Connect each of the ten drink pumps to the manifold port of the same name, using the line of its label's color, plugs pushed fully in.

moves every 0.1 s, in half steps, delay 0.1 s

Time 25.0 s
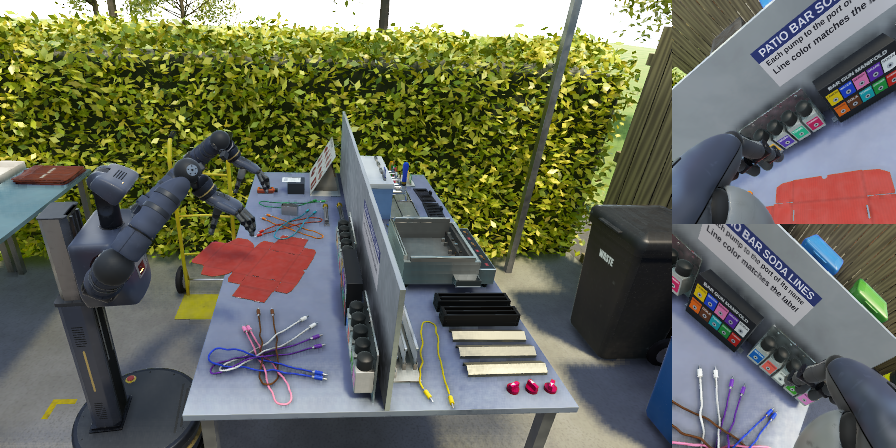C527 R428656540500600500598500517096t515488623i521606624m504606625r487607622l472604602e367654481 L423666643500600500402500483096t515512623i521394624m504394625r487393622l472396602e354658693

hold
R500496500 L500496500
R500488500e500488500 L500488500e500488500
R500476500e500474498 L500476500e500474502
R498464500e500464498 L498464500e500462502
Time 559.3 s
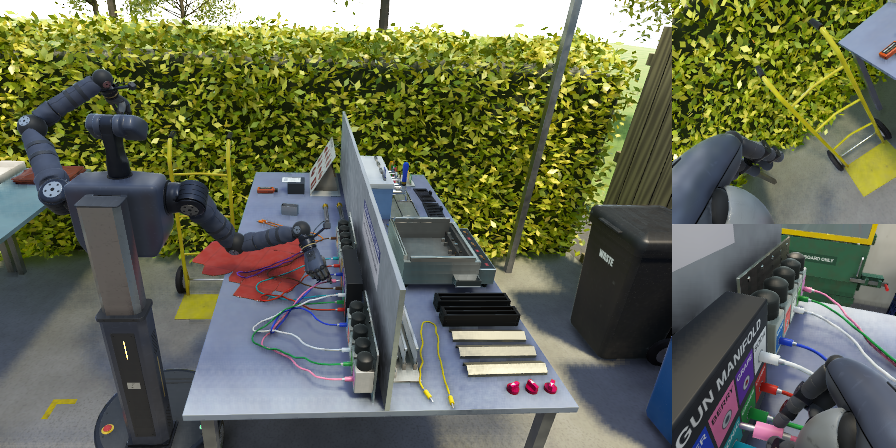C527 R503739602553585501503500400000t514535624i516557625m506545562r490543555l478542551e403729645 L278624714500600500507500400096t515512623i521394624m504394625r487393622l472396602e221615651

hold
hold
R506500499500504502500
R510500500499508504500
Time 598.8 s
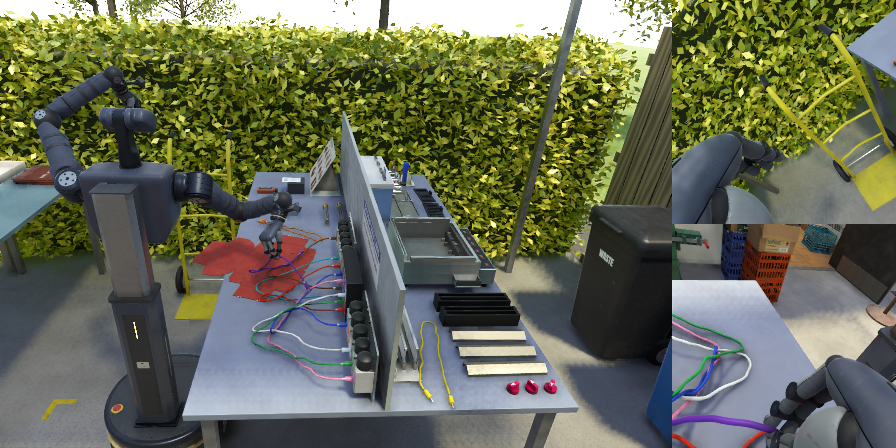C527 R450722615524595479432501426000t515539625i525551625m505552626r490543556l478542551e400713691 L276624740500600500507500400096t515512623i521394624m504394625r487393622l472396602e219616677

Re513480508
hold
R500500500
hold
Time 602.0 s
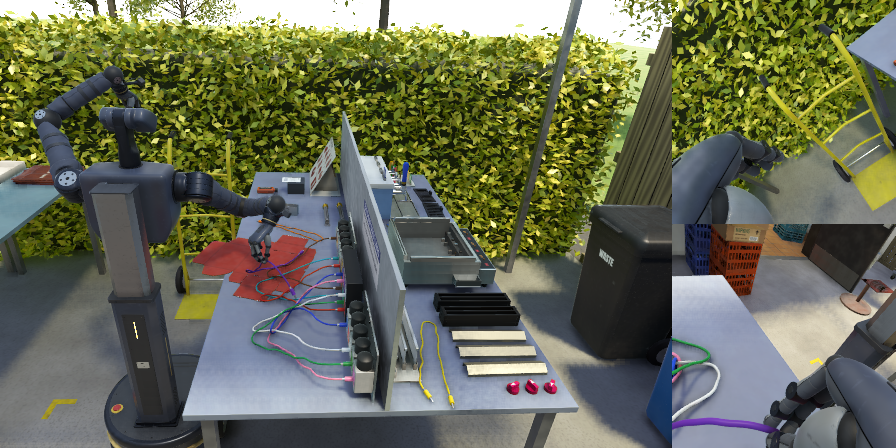C527 R439724610518596479424500436000t515539625i525551625m505552626r490543556l478542551e401709694 L276624740500600500507500400096t515512623i521394624m504394625r487393622l472396602e219616677

R458542485504498503500e466522496
R463546490502494502500
R467550490500494500500
R471550493500494500500
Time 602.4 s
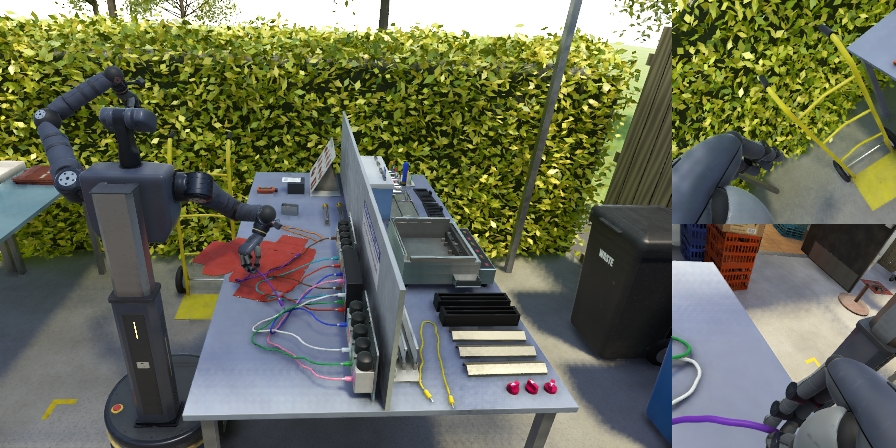C527 R428735606516597482425500434000t515539625i525551625m505552626r490543556l478542551e395713693 L276624740500600500507500400096t515512623i521394624m504394625r487393622l472396602e219616677

R474550496
R478550496500496500500
R482548497502496502500
R484548497502496502500
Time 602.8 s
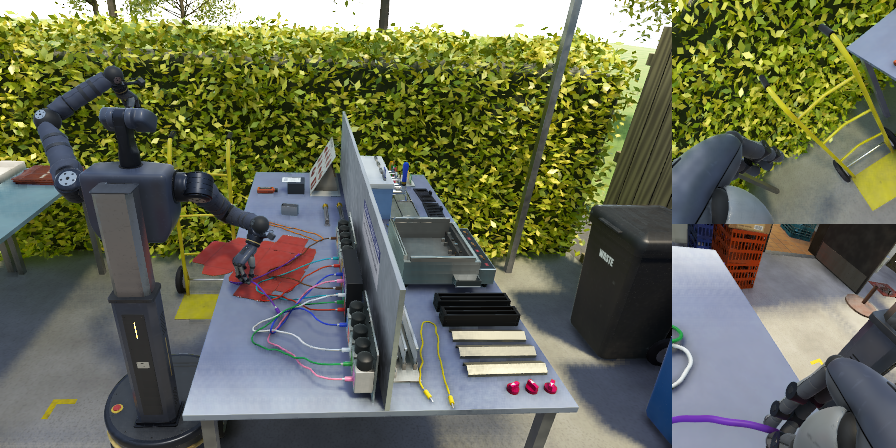C527 R423747605517597483427500432000t515539625i525551625m505552626r490543556l478542551e385716693 L276624740500600500507500400096t515512623i521394624m504394625r487393622l472396602e219616677

R486548498504494503500
R486548500505494505500
R486546500505494505500
R486542498505494505500
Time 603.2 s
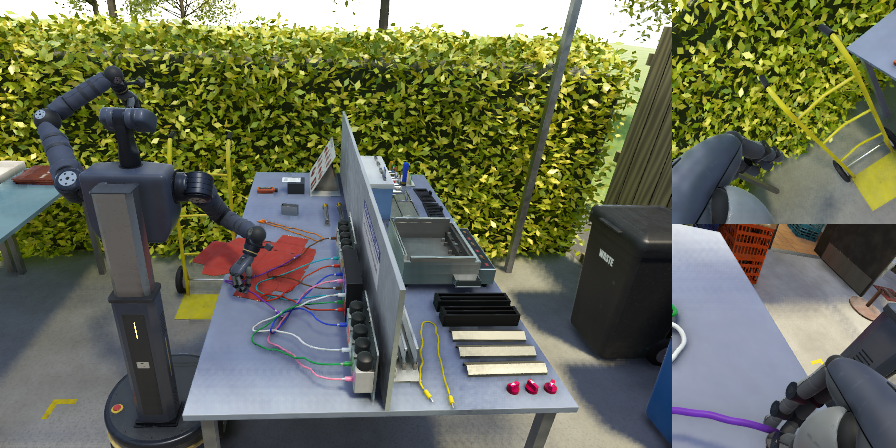C527 R420758604514598486430500429000t515539625i525551625m505552626r490543556l478542551e379719691 L276624740500600500507500400096t515512623i521394624m504394625r487393622l472396602e219616677

R492524499
R498508500
hold
hold
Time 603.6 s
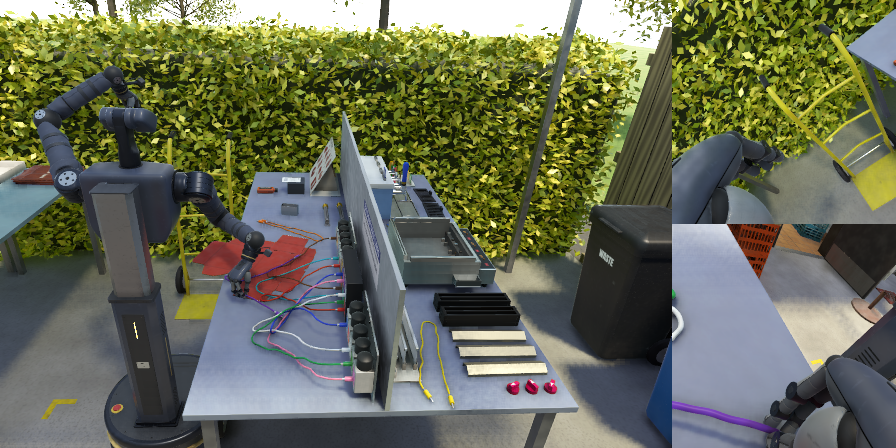C527 R418763604513598488431500427000t515539625i525551625m505552626r490543556l478542551e376720690 L276624740500600500507500400096t515512623i521394624m504394625r487393622l472396602e219616677

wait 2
R500504512
R500508522
R501510527500498500500
R499510526e491480519
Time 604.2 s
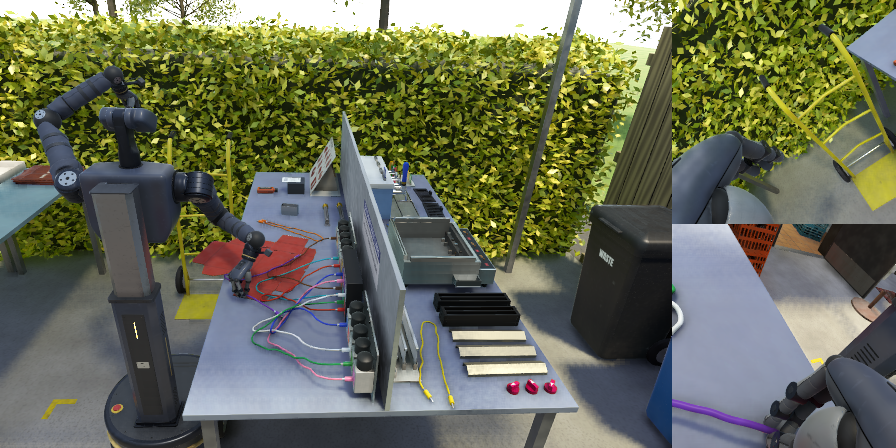C527 R418763606513598488431500427000t515539625i525551625m505552626r490543556l478542551e375719691 L276624740500600500507500400096t515512623i521394624m504394625r487393622l472396602e219616677

R499506516e501482516
Re503494507
hold
hold
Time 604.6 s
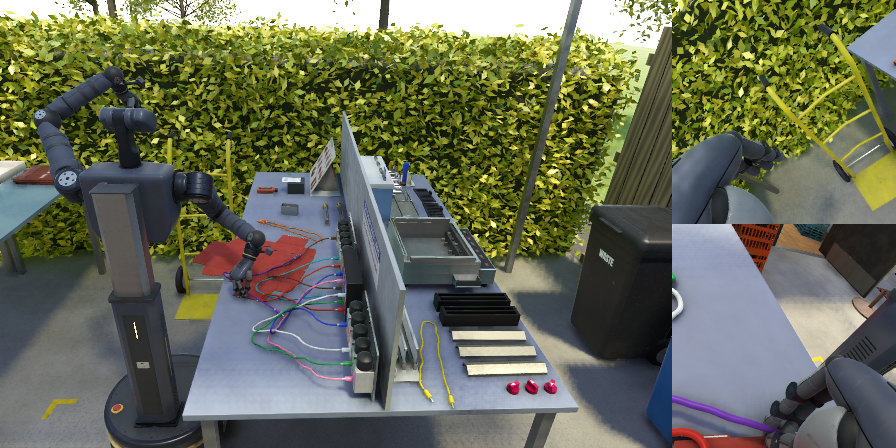C527 R418765610513598488432500427000t515539625i525551625m505552626r490543556l478542551e374716694 L276624741500600500507500400096t515512623i521394624m504394625r487393622l472396602e219616677

Rt502522491
Rt501514494i498497498m501495496r500499502l500499501
Rt500498498i499509500m501508498r500499504l501499502
Rt500486500i500515501m501516500r500496507l501498507
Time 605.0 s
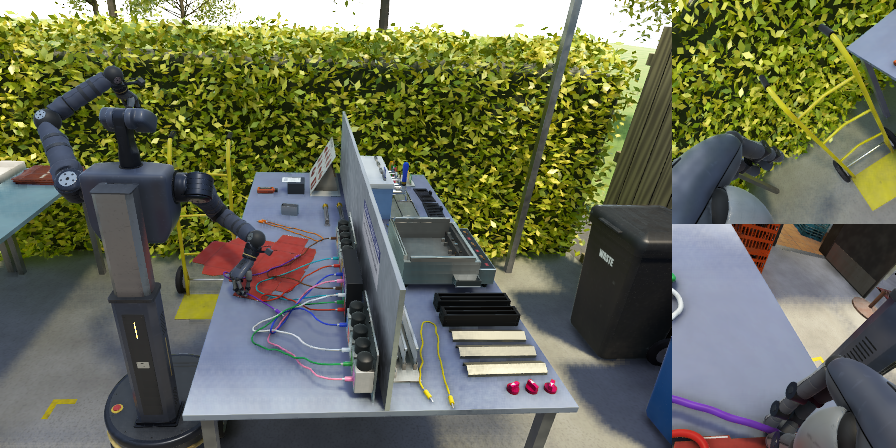C527 R418765610513598488432500427000t515539625i525551625m505552626r490543556l478542551e374716694 L276624740500600500507500400096t515512623i521394624m504394625r487393622l472396602e219616677

Rt499483500i500516500m500517500r500498508
Ri500512500l500499505
Rt500495500i499505500m500504500l500499503
hold
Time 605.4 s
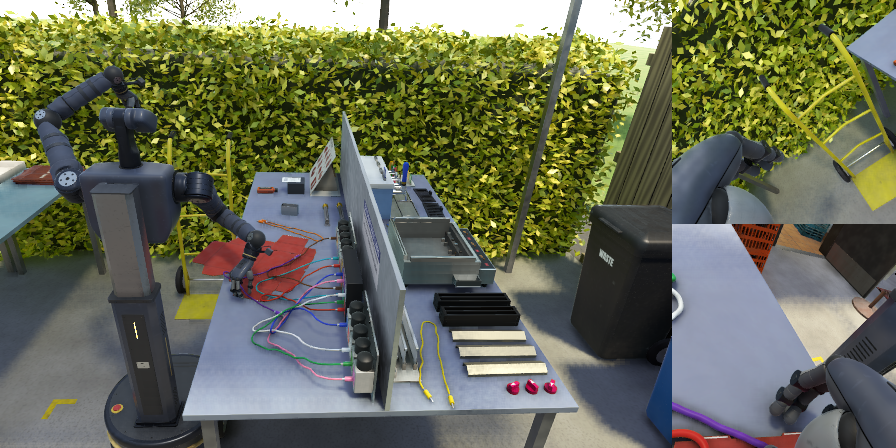C527 R418765610513598488432500427028t515525624i524568625m506569625r490540565l479540558e374716694 L276624740500600500507500400096t515512623i521394624m504394625r487393622l472396602e219616677

Rr500500501
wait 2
R509478495504506503500
R518454489505510505500
R527444484
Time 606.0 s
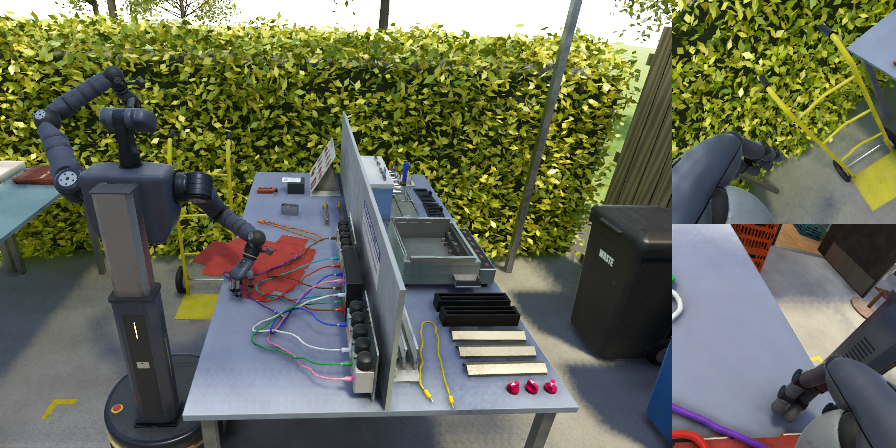C527 R419763610512599489430500428030t515524624i523569626m506569625r490540566l479539560e377716694 L276624740500600500507500400096t515512623i521394624m504394625r487393622l472396602e219616677

R534444480498502500500
R543454473491498492500
R552466468486494485500
R555474467483490481500
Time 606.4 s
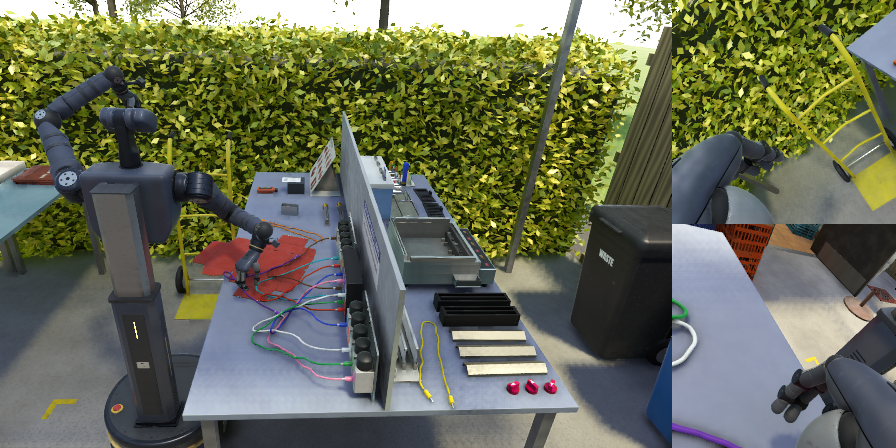C527 R427751605513598487429500430030t515524624i523569626m506569625r490540566l479539560e388716692 L277624740500600500507500400096t515512623i521394624m504394625r487393622l472396602e219616677

R553478467481484480500
R544482471483484483500
R532486479488488486500
R518492489493494491500
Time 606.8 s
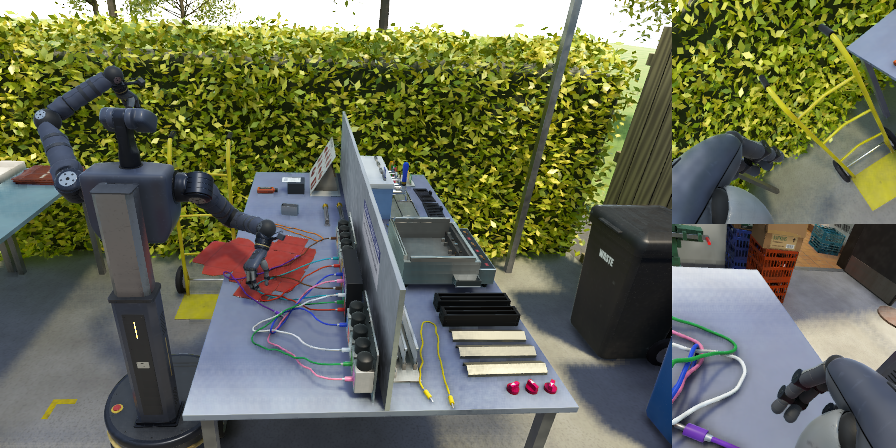C527 R439746598528593477436500423030t515524624i523569626m506569625r490540566l479539560e389720688 L276624740500600500507500400096t515512623i521394624m504394625r487393622l472396602e219616677

hold
hold
hold
Rt500499500i500502500
Rt500491502i499511502m499491494
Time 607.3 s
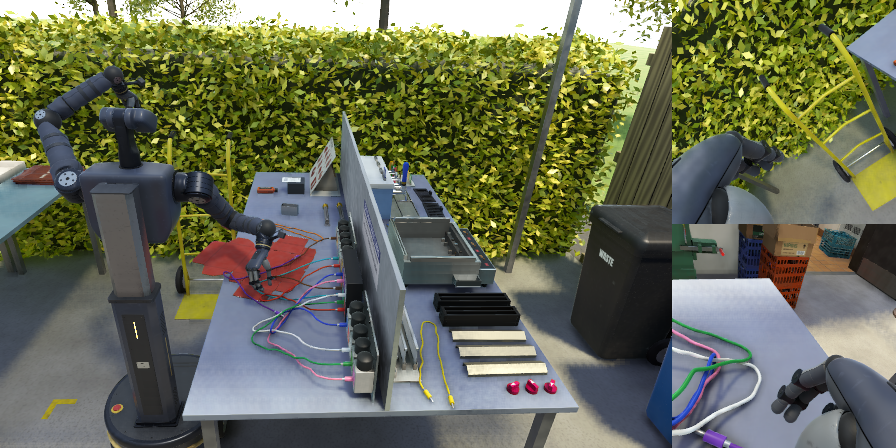C527 R441745596532591475438500421030t515524624i523569626m506569625r490540566l479539560e389721687 L276624740500600500507500400096t515512623i521394624m504394625r487393622l472396602e219616677

Rt500479502i496523502m499478478
Rt500470500i495530499m499477463
Rt500472497i495524496m498486460
Ri495516496m500493473
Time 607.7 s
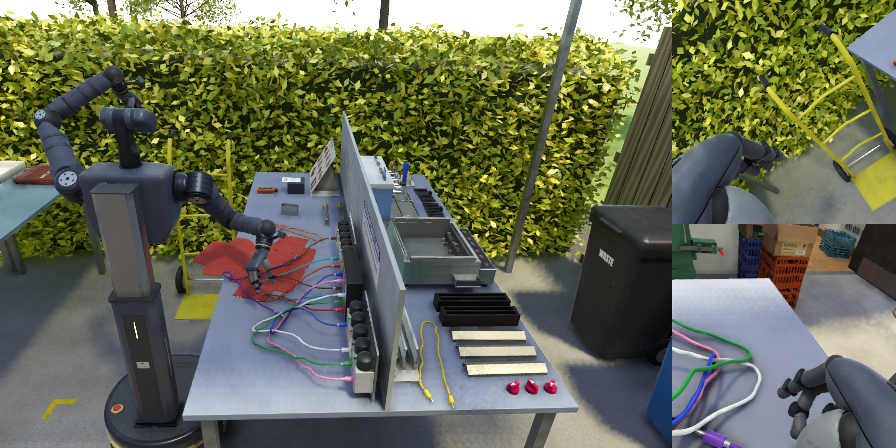C527 R441745596532591475438500421049t515505627i522590628m506550605r490540566l479539560e389721687 L276624740500600500507500400096t515512623i521394624m504394625r487393622l472396602e219616677

Rm501498486
Ri497505498m501499494
Ri498503499
R503502496498500498500t500508501i498491501
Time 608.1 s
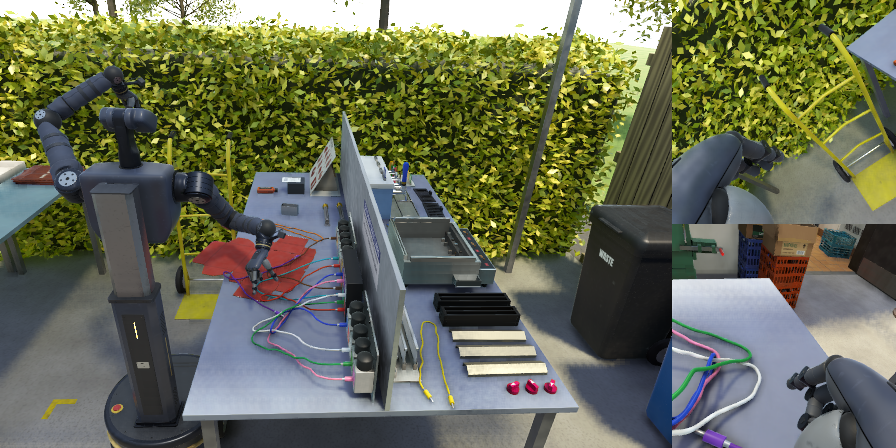C527 R441745596532591475438500421071t515488623i516605624m506544575r490540566l479539560e389721687 L276624740500600500507500400096t515512623i521394624m504394625r487393622l472396602e219616677

R509506493495500493500t500511501i499488501
R512510492492500490500t500514501i500488501
R514510490492500490500t500512500i500488500
R514510490493500493500t500512500i500488500
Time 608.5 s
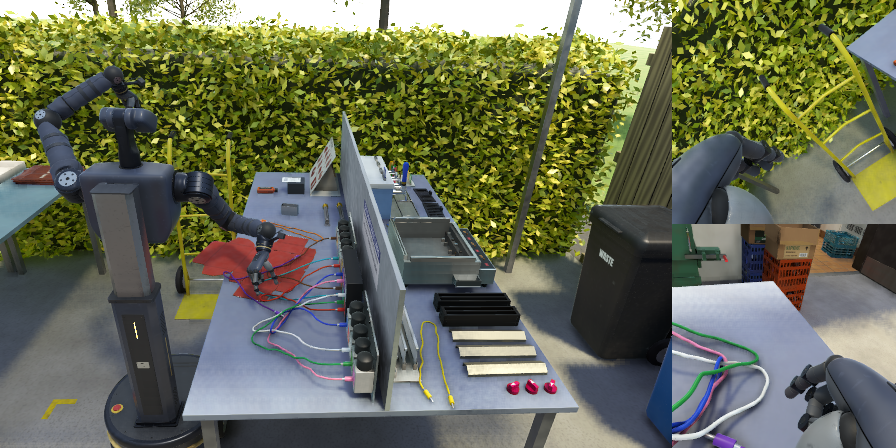C527 R443746595537588471438500421052t515500624i515592625m506544575r490540566l479539560e387722686 L276624740500600500507500400096t515512623i521394624m504394625r487393622l472396602e219616677

R514510490495500493500t500513500i500488500
R512514492497500495500t500513500i500488500
R510514492497500495500t500511500i500488500
R509516493497500495500t500509500i500488500
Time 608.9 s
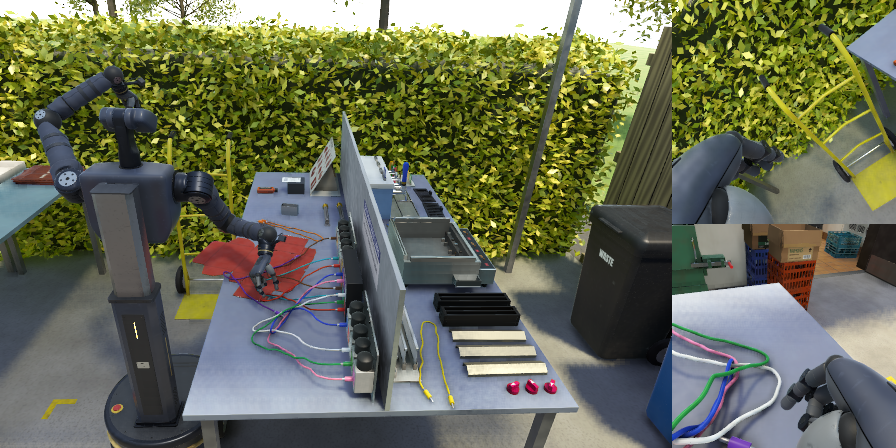C527 R446749593541586468438500421030t515515624i515577625m506544575r490540566l479539560e386724684 L276624740500600500507500400096t515512623i521394624m504394625r487393622l472396602e219616677

R509518495497500495500t500509500i500492500
R509518495495500495500t500509500i500494500
R509518495497500495500t500501499i500496499
R507518493497500495500t501506498i501489497m500500498r500500498l500501498
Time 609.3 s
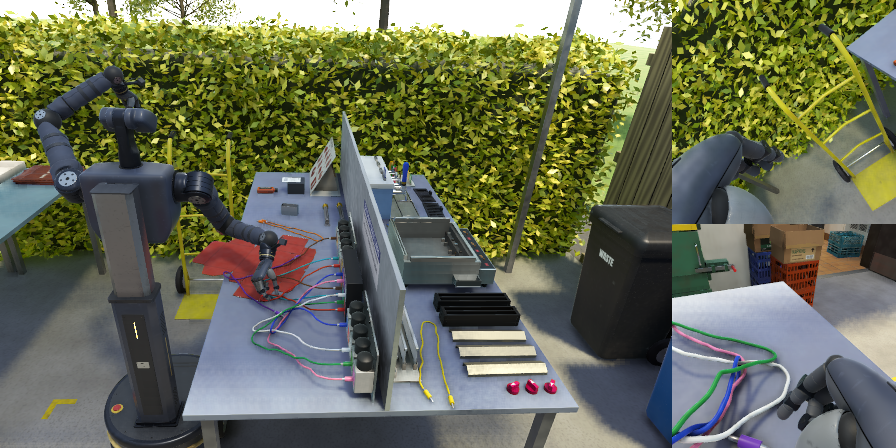C527 R449753592544583465438500421014t515526624i515567626m506543574r490540566l479539560e384726683 L276624740500600500507500400096t515512623i521394624m504394625r487393622l472396602e219616677

R507518495497500495500t501500500i500498500m500500499r500500499l501500500
R509518495497498495500t501508499i501494499m500500499r500500499l500500499
R509518495496500497500t501513497i502490497m500500497r500500497l500500498
R509518495496500497500t500499500i500501500m500500501r500500501l500500501
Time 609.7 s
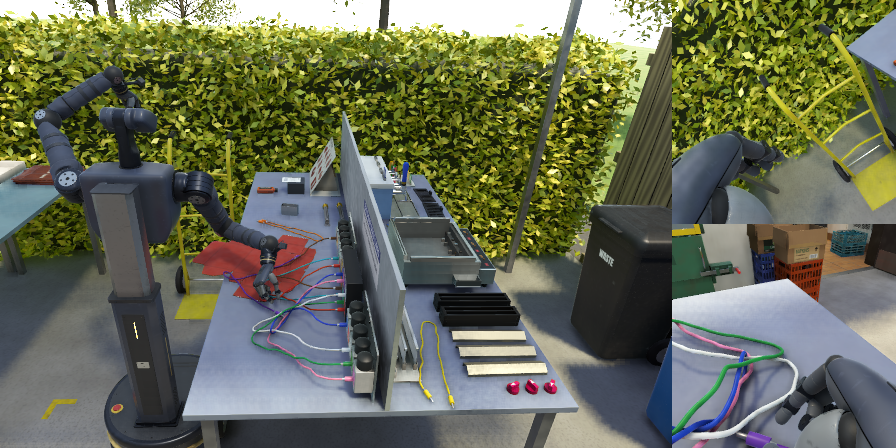C527 R450756590547581464439500421009t516528624i516562625m506543573r490540565l479539559e383727681 L276624740500600500507500400096t515512623i521394624m504394625r487393622l472396602e219616677

R509516493497500495500t499496502i498507502
R505514495i498510503r500500502l500500502
Rr500500501
hold
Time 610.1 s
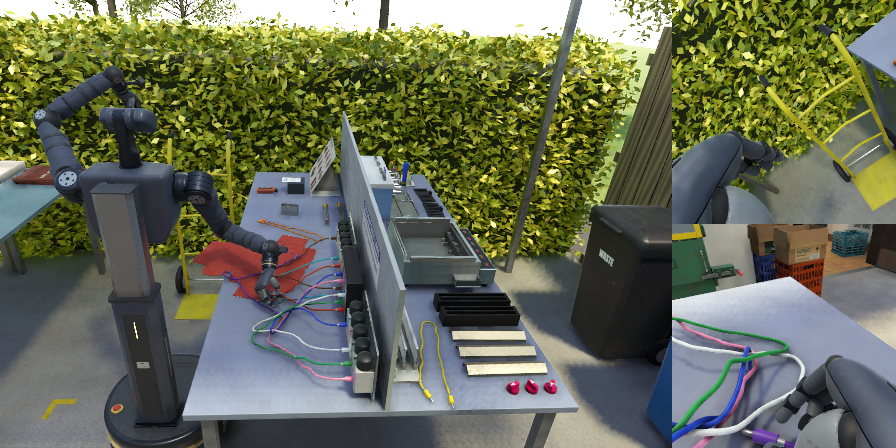C527 R452760589548579462438500421010t515529625i515564625m506543574r490540566l478539560e382729679 L276624740500600500507500400096t515512623i521394624m504394625r487393622l472396602e219616677

hold
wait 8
R506514491498500502500
R509526483496502501500
R506528487498502502500
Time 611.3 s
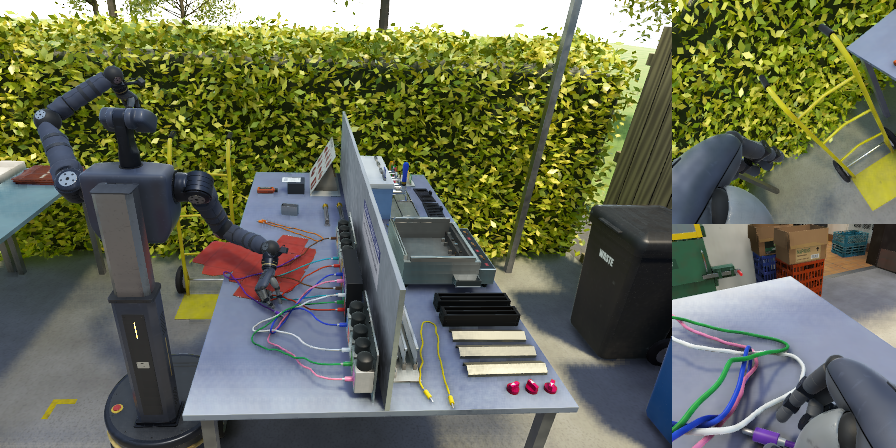C527 R452760589548579462438500421010t515529625i515565626m506543574r490540566l478539560e383729678 L276624740500600500507500400096t515512623i521394624m504394625r487393622l472396602e219616677

R501524496
R498522500
R498520500
R500512500
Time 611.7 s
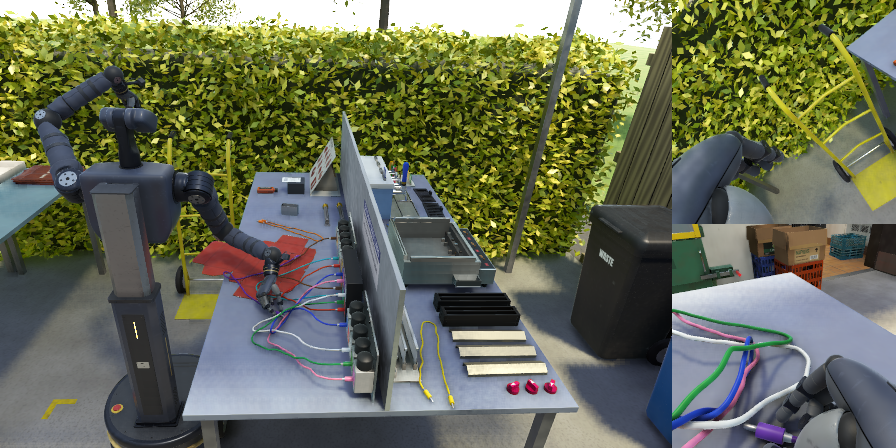C527 R453766587547579460438498422010t515529625i515565626m506543574r490540566l478539560e383731676 L277624740500600500507500400096t515512623i521394624m504394625r487393622l472396602e219616677

hold
hold
hold
Rt498506500i500495500
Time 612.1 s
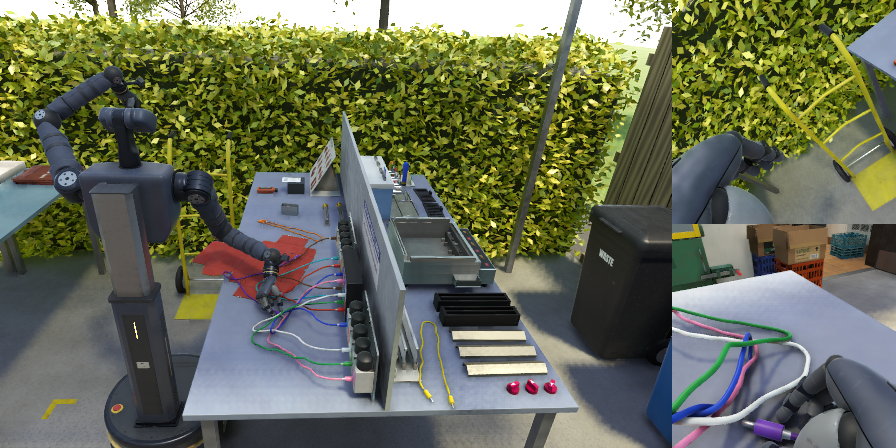C527 R453768587547578460438498422010t517529625i515565626m506543574r490540566l478539560e383731676 L276624740500600500507500400096t515512623i521394624m504394625r487393622l472396602e219616677

hold
R500506500t498507500i501494500
Rt498507499i501494500
Rt497505499i500497500
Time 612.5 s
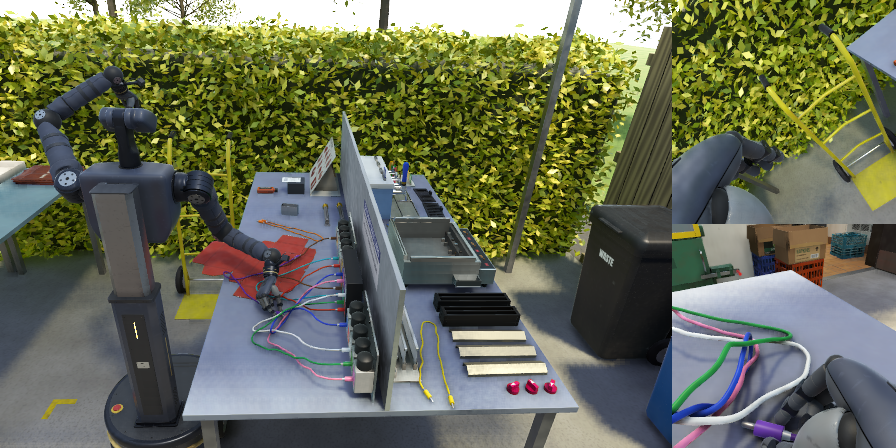C527 R453768587548578460438498422004t517533625i515561626m506543574r490540566l478539560e383731676 L276624740500600500507500400096t515512623i521394624m504394625r487393622l472396602e219616677

Rt499514495i502487495m500500499r500500499l501500499
Rt500526488i504475488m500500497r500500497l501500497
Rt502535482i507467481
Ri506468482m500500497r500500497
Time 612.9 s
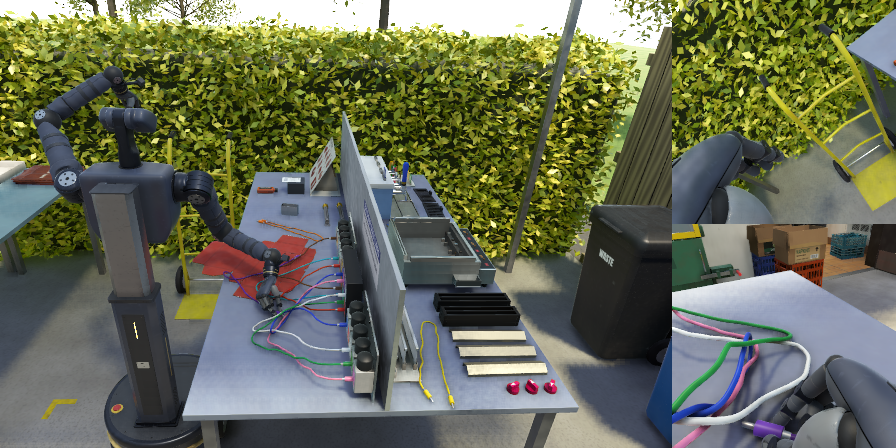C527 R453768587547578460438498422001t518535625i517558625m506544573r490540565l479539559e383731676 L276624740500600500507500400096t515512623i521394624m504394625r487393622l472396602e219616677

Ri505468482m500500497r500500497l501500497
Rm500500497
R500506500m500500497r500500497
Rm500500497r500500497l500500498
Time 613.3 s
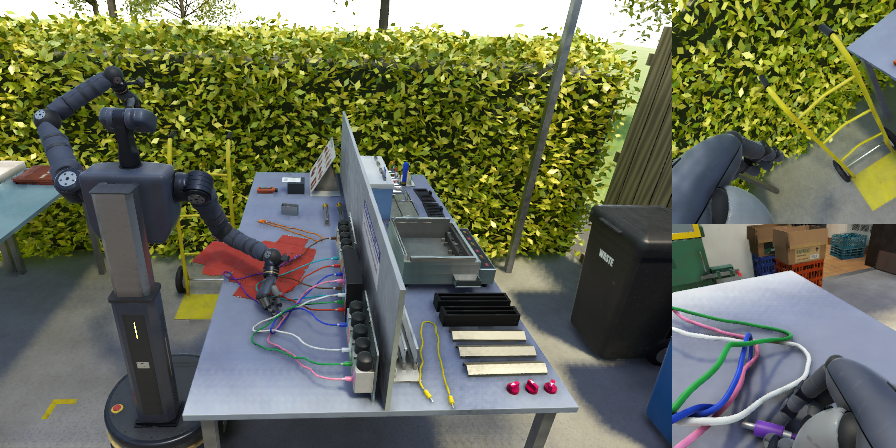C527 R453768587547578460438498422000t518536624i516558625m506544569r490540561l479539555e383731676 L276624740500600500507500400096t515512623i521394624m504394625r487393622l472396602e219616677

R499496504502498500500
R495478507504492501500m500500497r500501497l500501498
R498454512504490499500t503531486i506471485m500500497l500501498
R504436515502492498500t501523491i504478491
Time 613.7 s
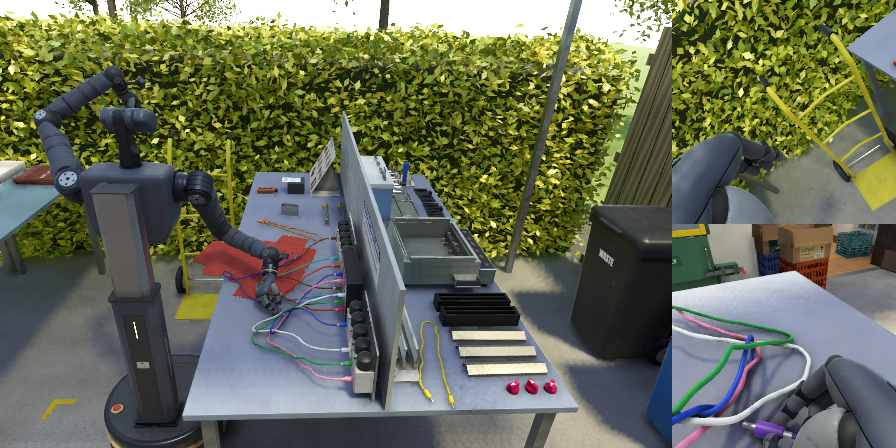C527 R453765588549579463441499419000t517536624i516558625m506544566r490540558l479540553e381731677 L277624740500600500507500400096t515512623i521394624m504394625r487393622l472396602e219616677

R510430514502490500500t501516494i503485494m500500497r499501498
R518430511500486500500m500501498l500501499
R527430509500484500500r500502499
R529430507500482500500t501516495
